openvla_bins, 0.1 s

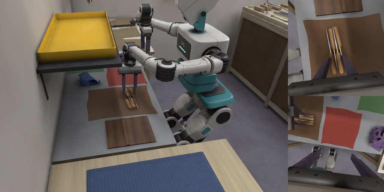R 7 -291 1462, -1 83 56, -22 -55 80, 128. L -85 -22 1324, -4 92 40, -97 5 -22, 51. Base. Camera 756, 1 -83 -56

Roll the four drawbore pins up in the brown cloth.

128 129 128 128 128 128 255 128 126 127 128 128 128 101 128 128 128
